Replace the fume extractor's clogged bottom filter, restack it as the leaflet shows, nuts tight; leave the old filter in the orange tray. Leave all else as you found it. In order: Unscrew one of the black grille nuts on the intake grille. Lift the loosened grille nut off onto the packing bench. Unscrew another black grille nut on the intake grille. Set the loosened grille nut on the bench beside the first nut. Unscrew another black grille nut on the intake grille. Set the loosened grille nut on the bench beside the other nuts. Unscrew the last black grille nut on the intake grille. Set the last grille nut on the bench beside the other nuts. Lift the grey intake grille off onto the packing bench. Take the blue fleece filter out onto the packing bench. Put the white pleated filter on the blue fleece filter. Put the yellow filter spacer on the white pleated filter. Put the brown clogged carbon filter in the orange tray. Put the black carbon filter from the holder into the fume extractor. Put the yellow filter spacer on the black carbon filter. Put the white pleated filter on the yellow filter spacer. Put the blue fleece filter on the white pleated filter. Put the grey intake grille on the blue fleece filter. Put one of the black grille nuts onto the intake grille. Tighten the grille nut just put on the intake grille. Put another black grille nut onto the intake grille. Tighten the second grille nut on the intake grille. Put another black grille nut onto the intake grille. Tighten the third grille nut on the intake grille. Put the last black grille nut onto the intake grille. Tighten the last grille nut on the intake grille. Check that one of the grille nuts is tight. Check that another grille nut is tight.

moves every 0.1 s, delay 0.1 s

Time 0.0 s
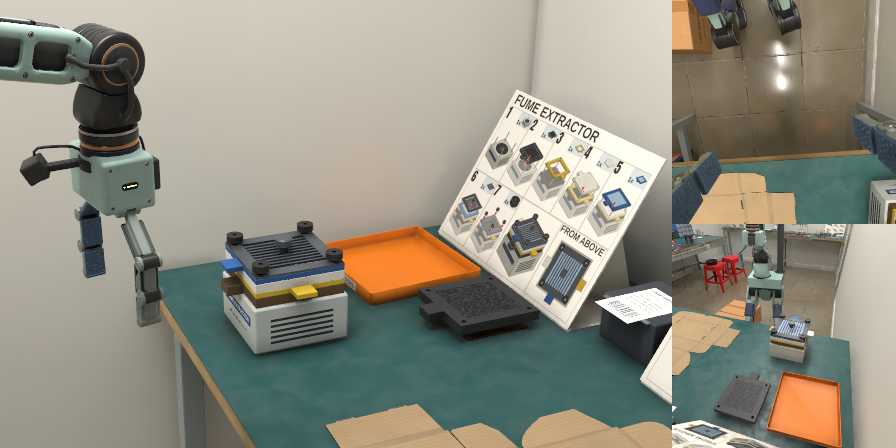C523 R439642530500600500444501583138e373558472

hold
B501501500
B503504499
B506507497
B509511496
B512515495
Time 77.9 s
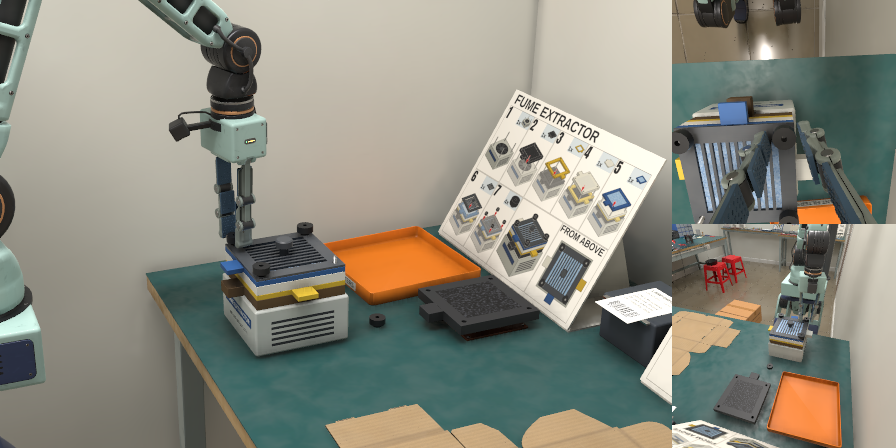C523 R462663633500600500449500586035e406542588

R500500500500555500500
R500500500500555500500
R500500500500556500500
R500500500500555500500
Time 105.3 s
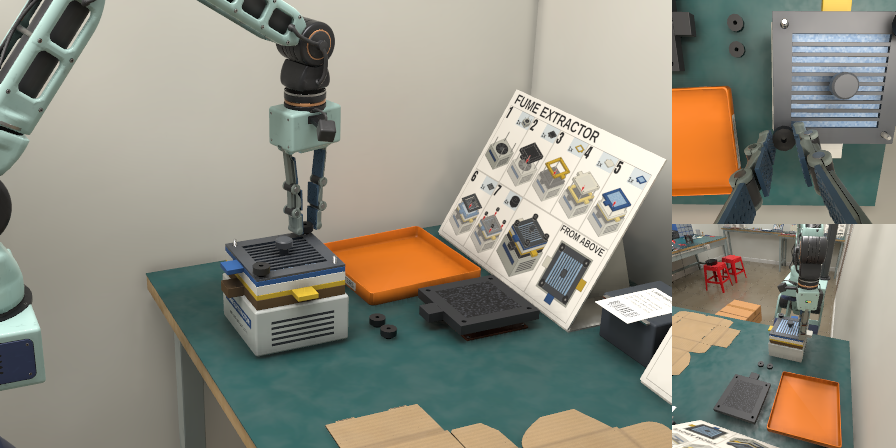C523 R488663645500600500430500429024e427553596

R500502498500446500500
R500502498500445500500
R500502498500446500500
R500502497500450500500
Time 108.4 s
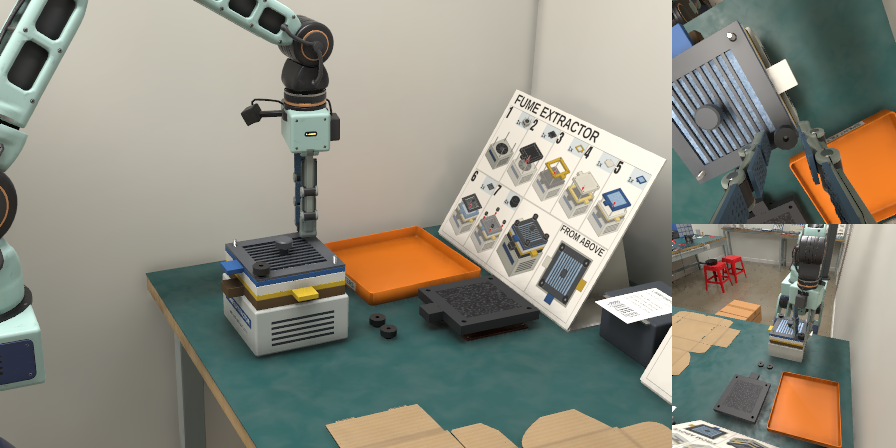C523 R488664644500600500490500600035e419554608

R500500500501554500500e491503514
R500500500500555500500
R500500501500555500500
R500500500500555500500
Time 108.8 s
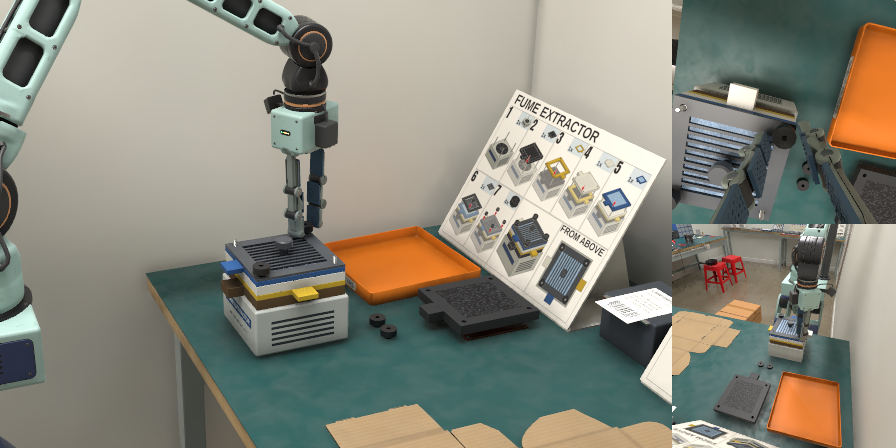C523 R488664644500600500567500574035e415555613

R500500500500555501500
R500500501500555501500
R500500501500553500500
R500500500500554500500
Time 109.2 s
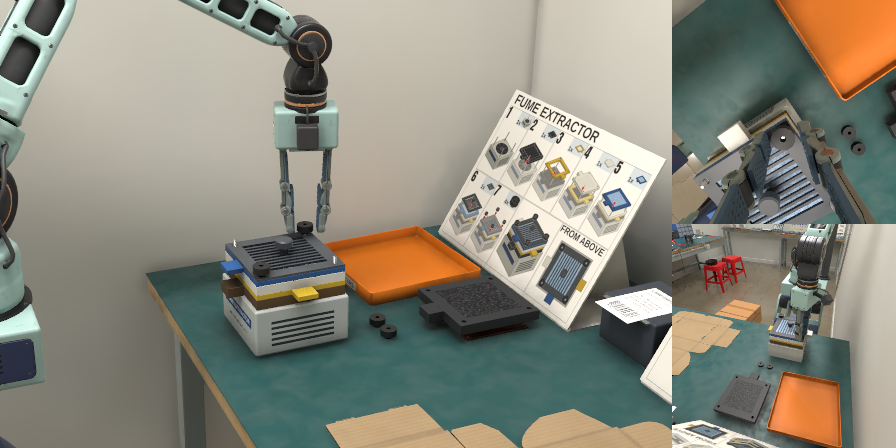C523 R488664644500600500600500499035e412558619

R500500500500548500484
R500500500500509500500
R499500500500467500500
R500500499500448500500
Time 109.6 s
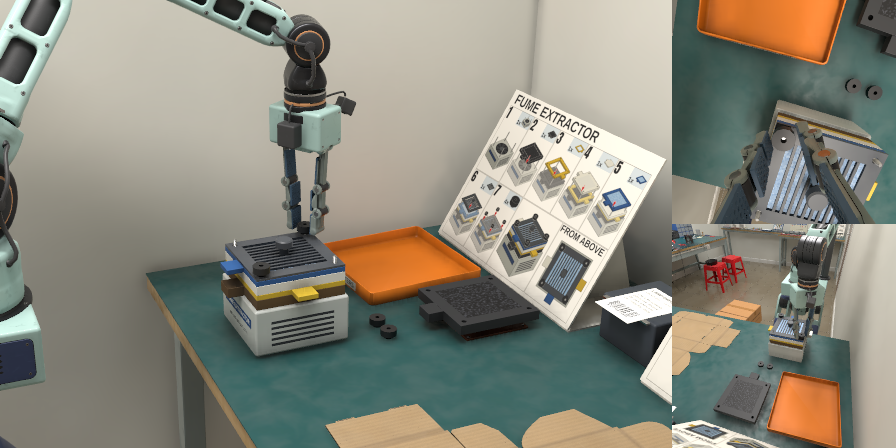C523 R488664644500600500585500448026e410559622

R500500499500444500500e506494488
R501500499500444499500
R501500499500445499500
R501500499500446500500
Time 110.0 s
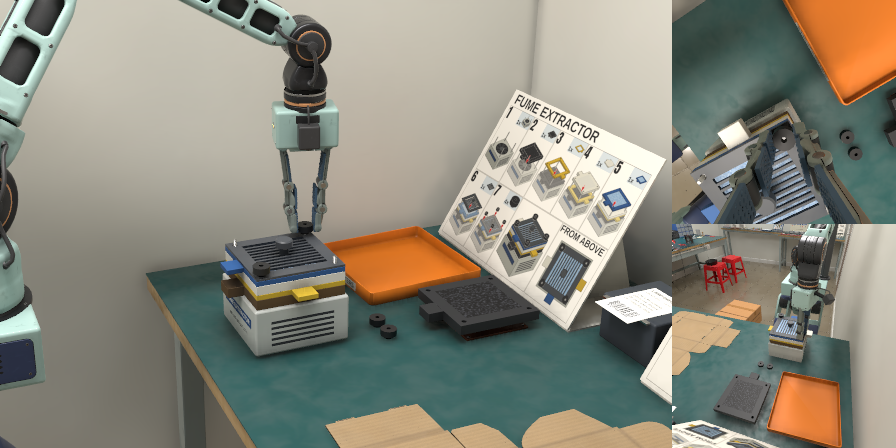C523 R488664644500600500596500527024e413557617

R501500499500445499500
R501500499500445499500
R501500499500444500500
R501501499500445500500
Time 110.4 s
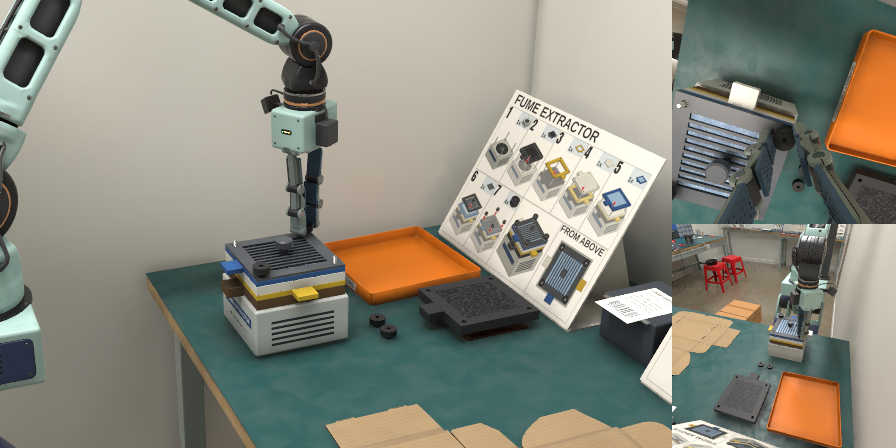C523 R488664644500600500545500589024e416555611

R501501499500446500500
R501501498500445499500
R501501498500445499500
R501501498500445500500
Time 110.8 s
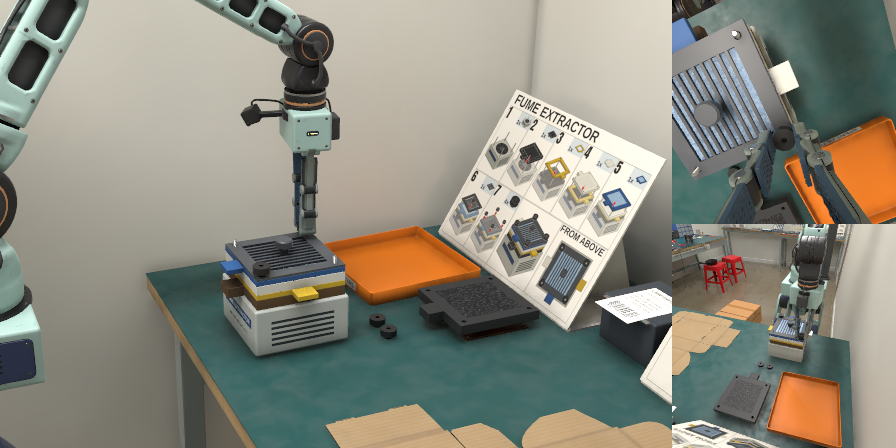C523 R488664644500600500464500593024e420553606

R501501498499445500500
R501501498499445500500
R501501498500446500500e505500493
R501501498500445500500
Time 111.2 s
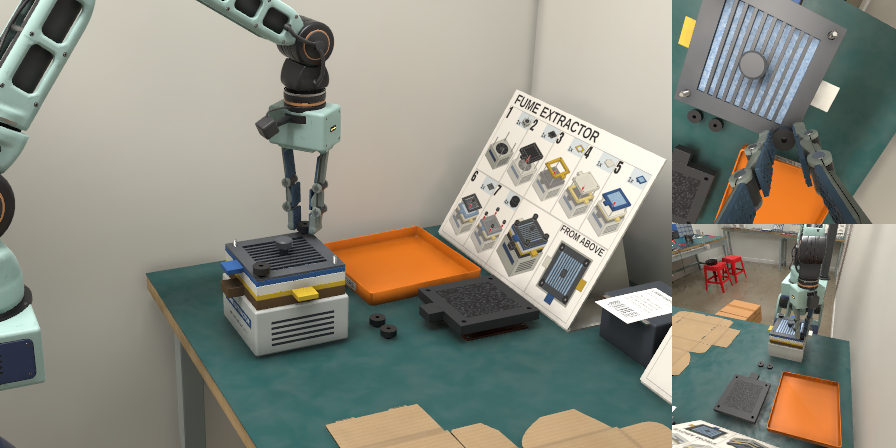C523 R488663645500600500406500535023e423553601

R501501498500446500500
R501501498500446499500
R500501498500445499500
R500501498500446500500
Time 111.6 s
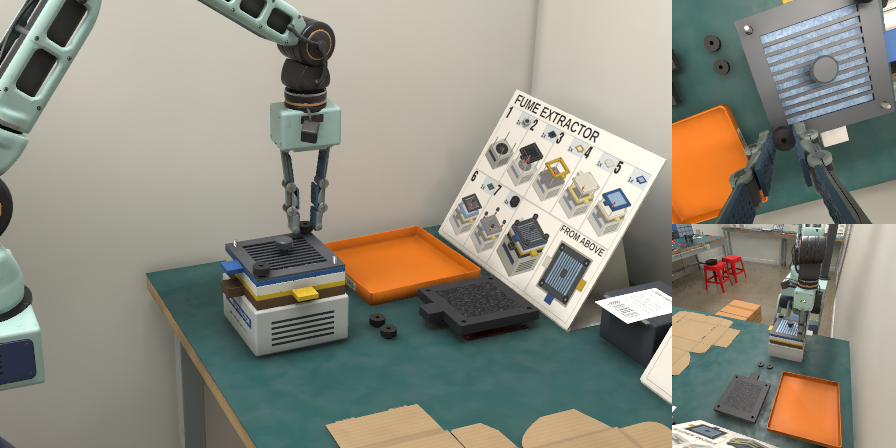C523 R488663645500600500411500454024e426553597

R500501498499445500500
R500502498500446500500
R500502497500445500500
R500502497500444500500
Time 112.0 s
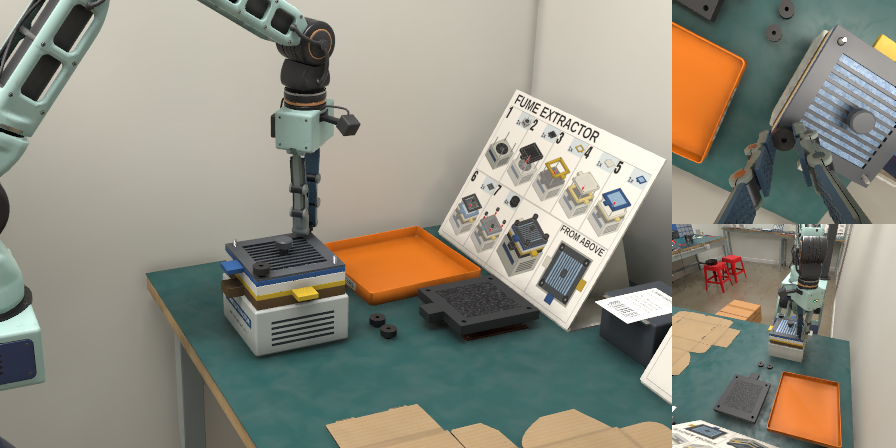C523 R488663645500600500474500403024e429553593

R500502497500450500500
R500502497500469500500
R500502497500489500500
hold
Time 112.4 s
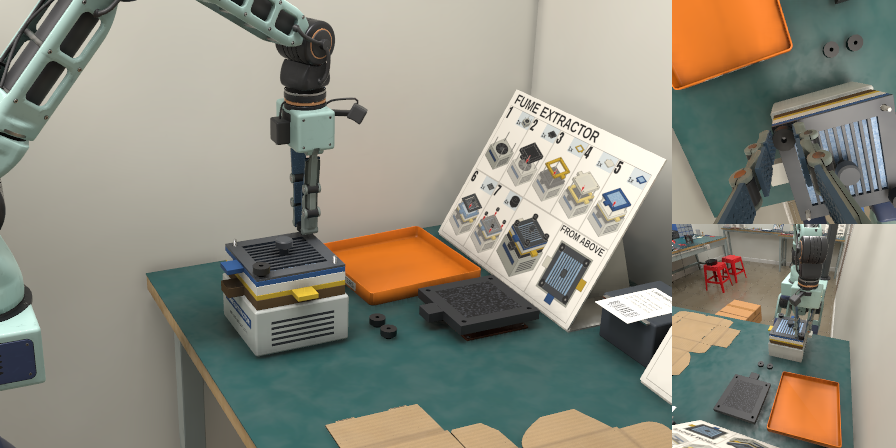C523 R488663645500600501542500409023e432554589

hold
R500500500500500500500
hold
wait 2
R500501498499524500511
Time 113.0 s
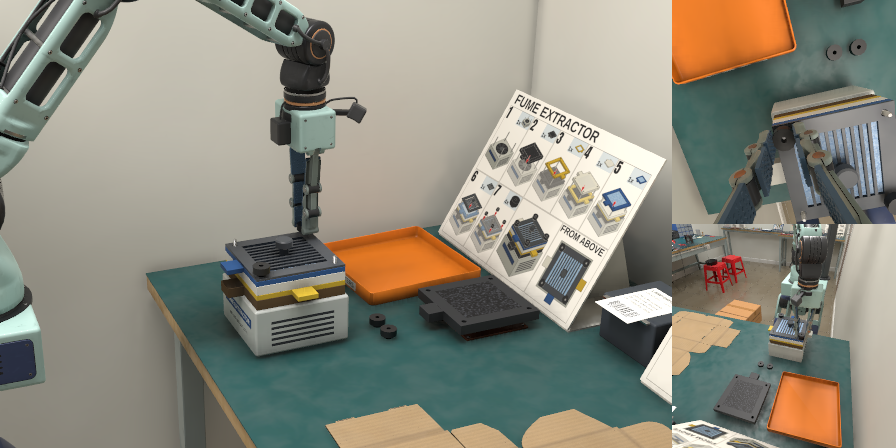C523 R488663645500600501544501410023e432554589

R500502497499548500500
R500502497500555500500
R501500499500556500500
R500499501500555500500
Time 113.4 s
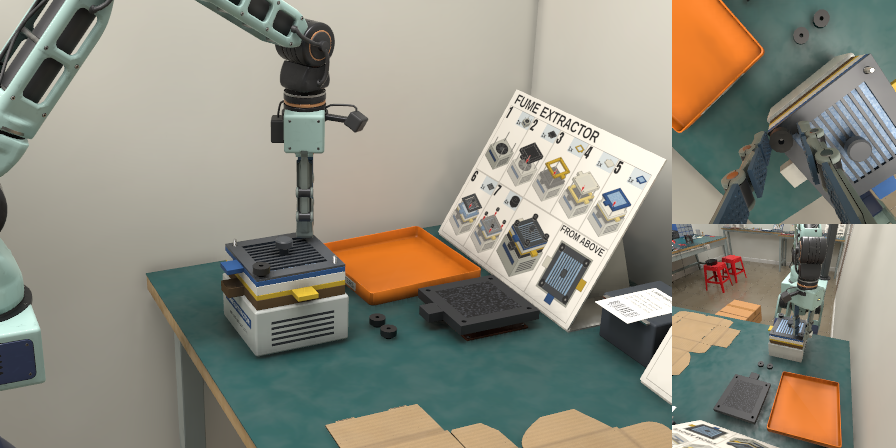C523 R488664644500600500490500401035e430553591

R499500501500554500500
R500500500500555500500
R500500500500555500500
R500500501500555500500
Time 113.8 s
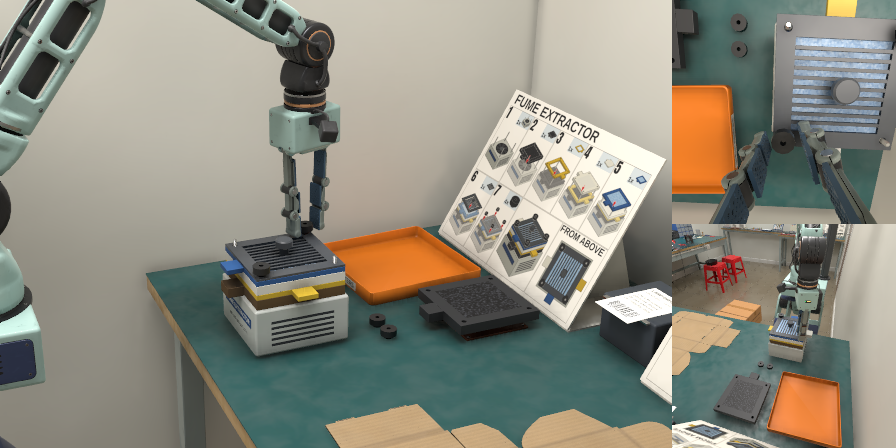C523 R488664644500600500419500442035e427553596

R500500500500556500500
R500500500500554500500
R500500500500554500500e492501512
R500500500500555500500
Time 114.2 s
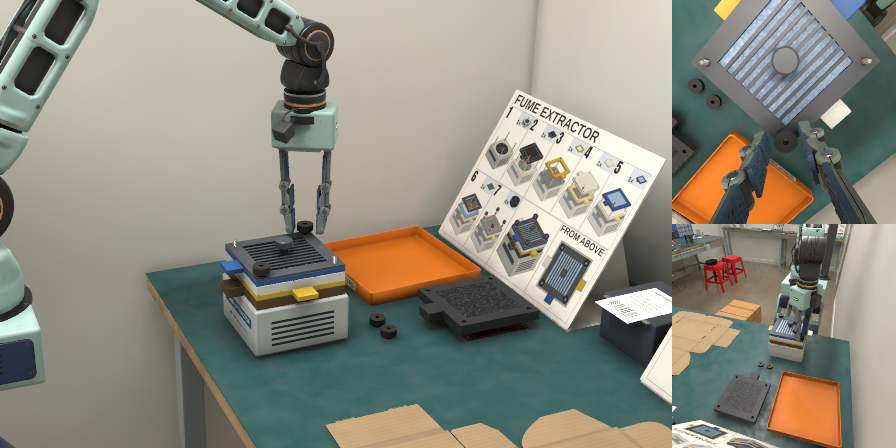C523 R488664644500600500402500521035e424553600

R500500501500555500500
R500500500500555501500
R500500500500554500500
R500499500500555500500
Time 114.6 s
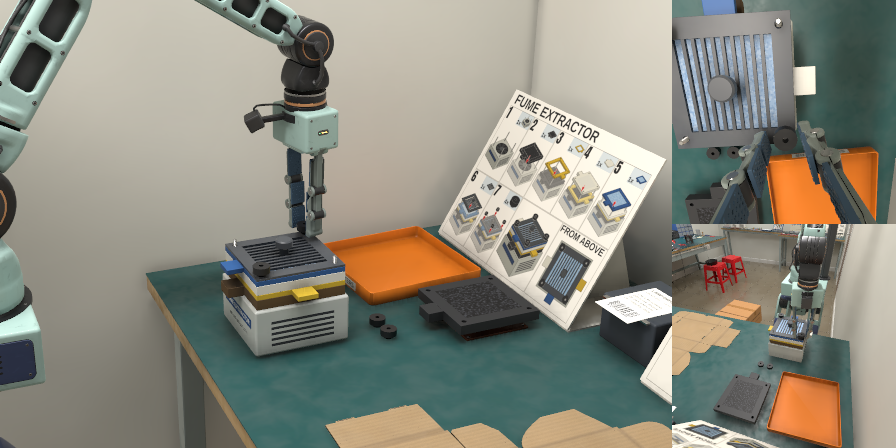C523 R488664644500600500451500587035e421553605

R499499501501554500500
R500500501500554500500e491503513
R500501500500554500500
R500501501500555500500
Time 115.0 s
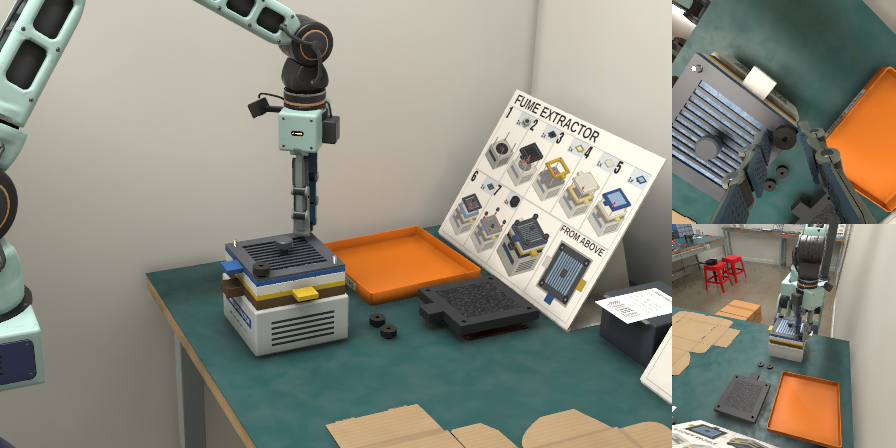C523 R488663644500600500531500595035e417554610

R500500499500555500500
R500499500500555500500
R500500500500555500500
R500500501500555500500e491506515
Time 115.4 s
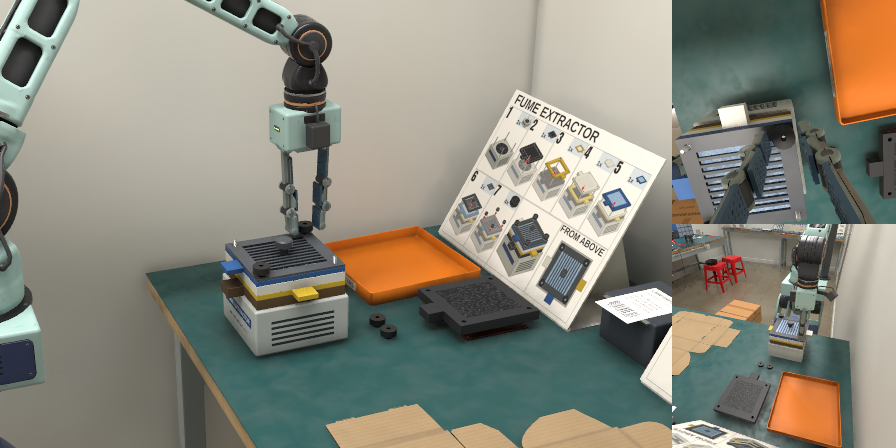C523 R488664644500600500592500540035e414556615

R500500501500555500500
R500500501500554500500
R500500500501547500484
R500500500500509500500
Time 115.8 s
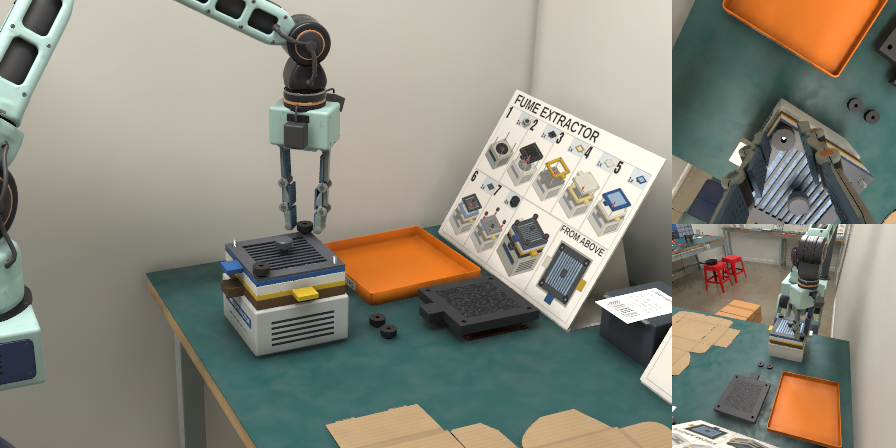C523 R488663644500600500591500459035e411559621

R500500499500467500500
R501500499500449500500
R500500499500445500500
R500500499500445500500
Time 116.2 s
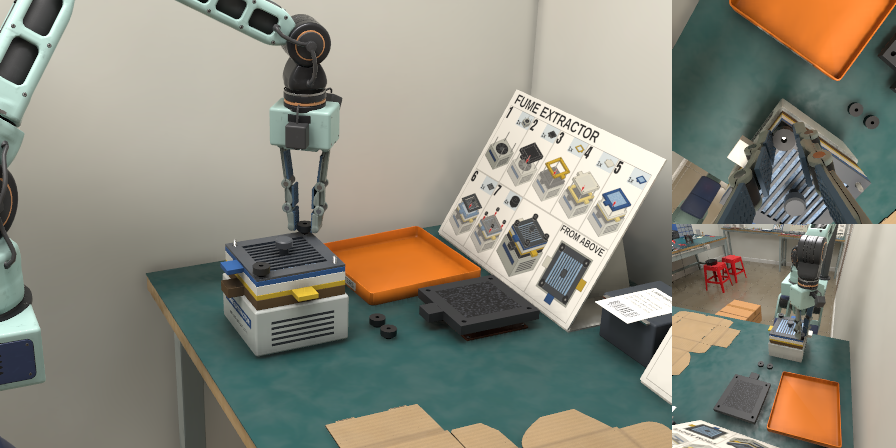C523 R488664644500600500599500485024e412557619

R501500499500444500500e506496489
R501500499500445499500
R501500499500446499500
R501500499500445500500
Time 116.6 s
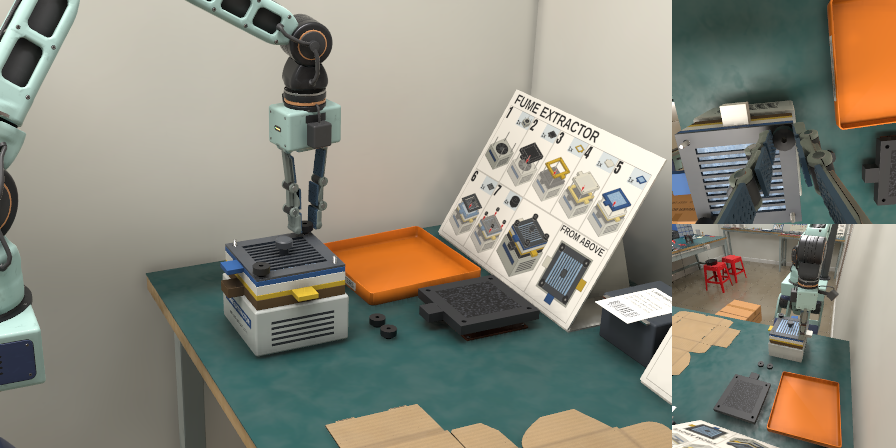C523 R488663644500600500578500563024e415555613

R501500499500445500500
R501501499500445500500
R501501498500445500500
R501501498500445499500
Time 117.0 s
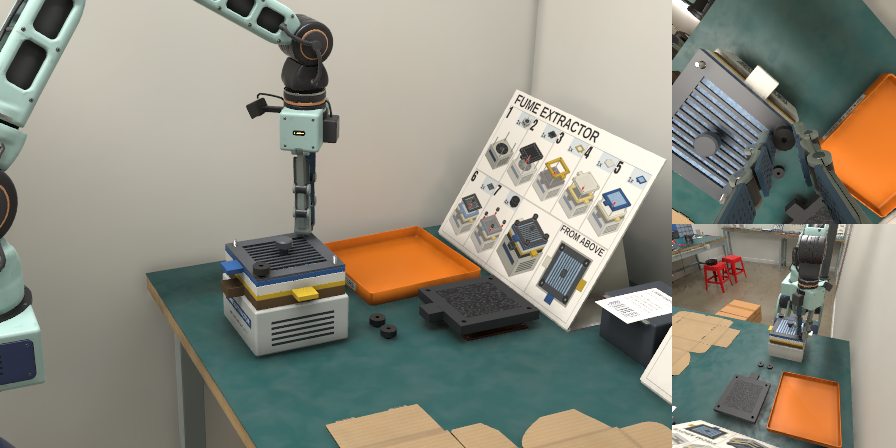C523 R488663644500600500505500600024e418554608

R501501498500445499500
R501501498500445500500
R501501498499446500500
R501501498499446500500
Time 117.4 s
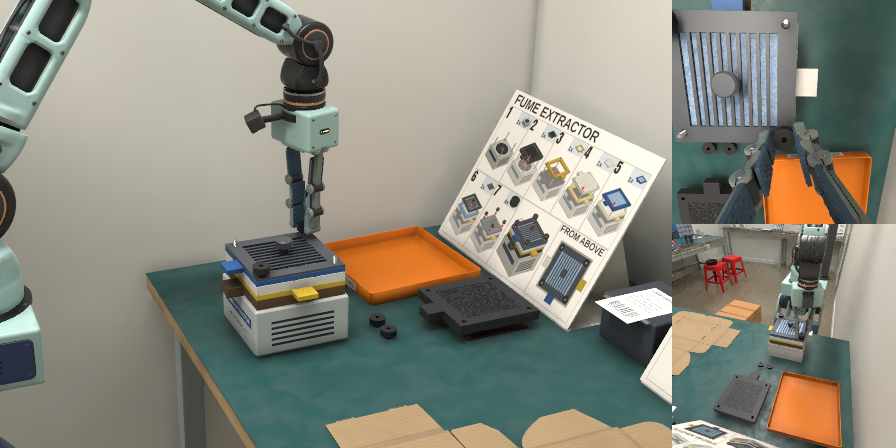C523 R488663644500600501429499570024e422553603

R501501498499444500500
R501501498500446499500
R501501498500446500500
R501501498500445500500e505500493
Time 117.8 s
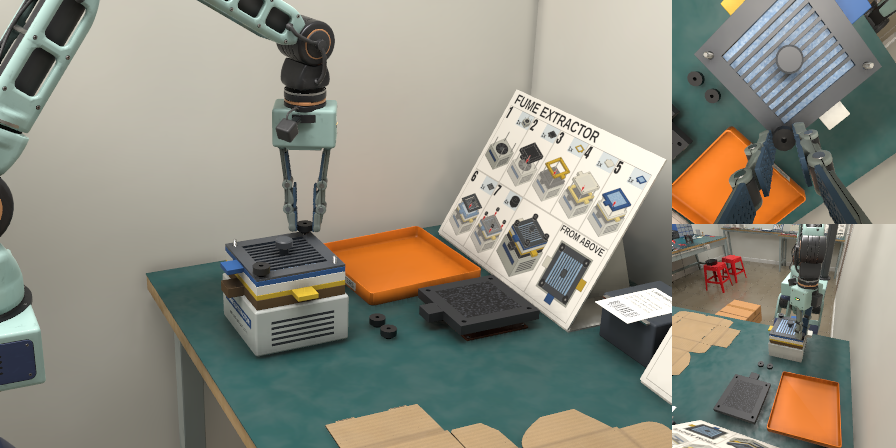C523 R488663645500600500400500494024e425553598

R500501498500445499500
R500502498499445499500
R500502498500446500500
R501502498500446500500
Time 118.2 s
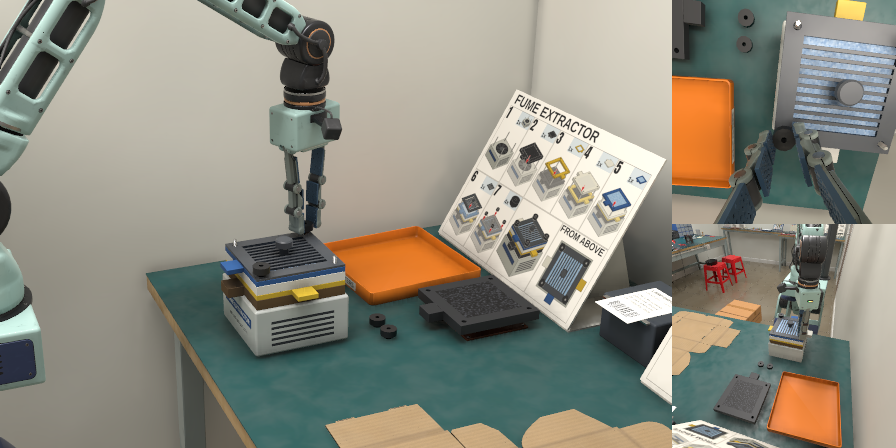C523 R488663645500600500438500421024e427553595

R500502497499445500500
R500502497499446500500
R500502497499449500500
R500502497499468500500
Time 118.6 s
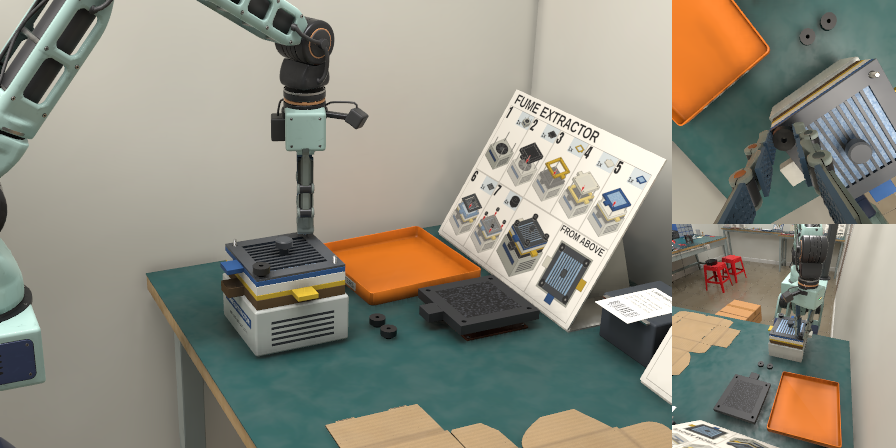C523 R488663645500600501516500401024e431554590

hold
R500502497499499500500
hold
R500500500500500500500
hold
